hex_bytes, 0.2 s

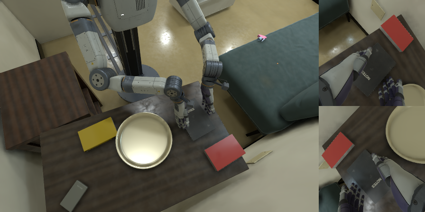R 198 710 275, 79 59 17, -37 69 -63, 28, tips 56 104 74, 26 140 101, 5 153 102, -17 145 98, -40 121 88. L 219 709 287, -58 59 -56, -73 -68 4, 28, tips 56 -104 74, 26 -141 101, 4 -153 102, -18 -145 98, -40 -122 85. Camera 790, 3 92 40, 100 -3 0

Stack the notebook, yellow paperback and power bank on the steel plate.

7E682C822800800800B778008008008008008008008008008008008008008008007E47D6828800800800B6B8008008007FE817818800800800800800800800800800
